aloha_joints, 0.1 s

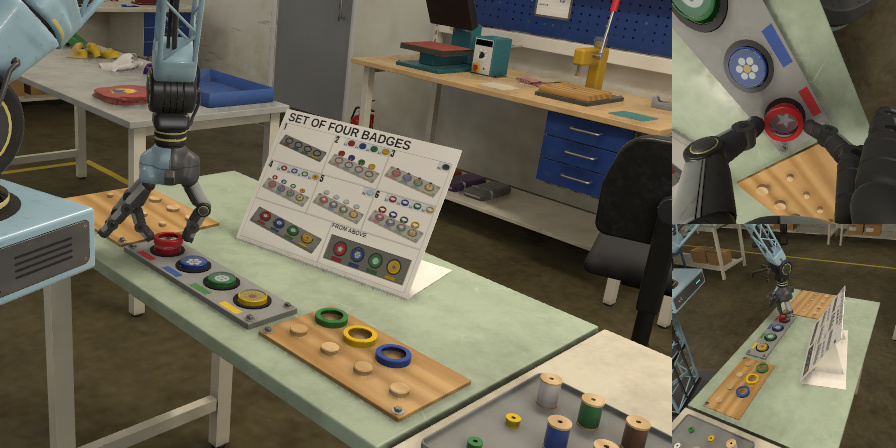R joints 5 46 25 113 -37 30 -80, 638 159 47, 0 0 -100, -60 80 0, 52, tips 0 -39 176, 30 118 163, 0 37 178, -30 114 166. Torso joints 606. Camera -482 -787 615, 83 43 -34, 49 -87 9
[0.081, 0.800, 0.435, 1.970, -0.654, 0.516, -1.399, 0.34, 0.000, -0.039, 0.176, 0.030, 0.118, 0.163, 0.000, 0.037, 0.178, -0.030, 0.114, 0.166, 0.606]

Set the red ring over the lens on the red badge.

[0.075, 0.807, 0.431, 1.969, -0.659, 0.506, -1.394, 0.24, 0.000, -0.037, 0.175, 0.030, 0.119, 0.162, 0.000, 0.033, 0.177, -0.030, 0.113, 0.166, 0.606]
